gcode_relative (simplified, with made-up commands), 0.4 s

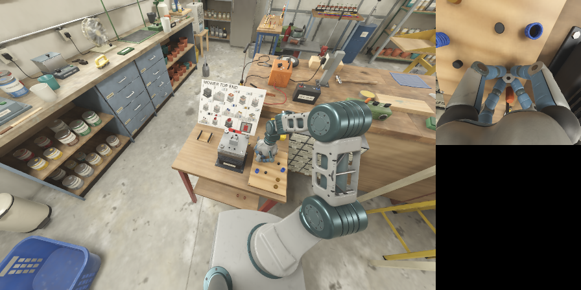R 505 -7 20, 0 0 -100, 62 79 0, 19, tips 0 -19 157, 19 0 157, 0 20 158, -19 0 157. Base. Camera 13 175 749, 60 10 -80, 16 -99 0

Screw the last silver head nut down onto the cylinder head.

G91 G1 X0.0 Y0.0 Z9.7 A0.0 B0.0 C1.0 S3.5
M100 (thumb) 0.0 4.2 -1.8
M100 (index) -6.1 0.0 -3.2
M100 (middle) 0.0 -5.0 -2.8
M100 (ring) 6.5 0.0 -3.1
